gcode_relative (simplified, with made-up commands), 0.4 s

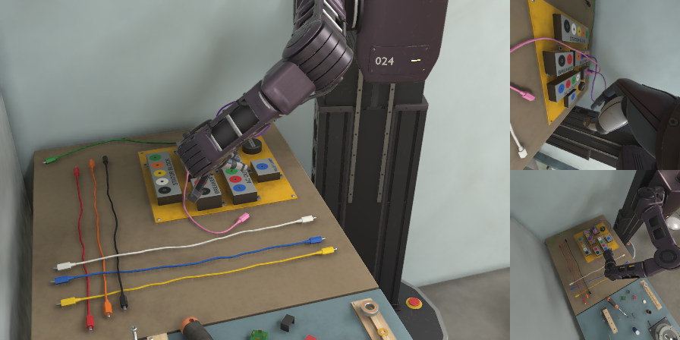R 218 -324 145, -41 68 -61, -87 -49 4, 9, tips 12 24 105, 13 54 105, 5 36 62, -8 34 55, -18 33 50. Base. Camera 1294 -310 829, -84 1 -55, 2 100 -1

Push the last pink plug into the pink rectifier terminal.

G91 G1 X0.8 Y-0.3 Z-35.4 A0.0 B0.0 C1.7 S9.0
